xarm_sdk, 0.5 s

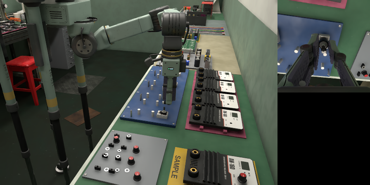R 650 -222 892, 0 -1 -100, 12 -99 1, 18. Base. Camera 735 -927 1264, -24 86 -45, 96 26 0
arm.set_servo_cartesian([649.9, -222.4, 891.6, 179.5, -0.2, 7.2])
arm.set_gripper_position(126)
base.move(0.0, 0.0, 0.0)

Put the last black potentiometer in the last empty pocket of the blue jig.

arm.set_servo_cartesian([646.9, -93.6, 890.8, 179.6, 0.2, 4.6])
arm.set_gripper_position(93)
base.move(-0.2, 0.0, 0.0)
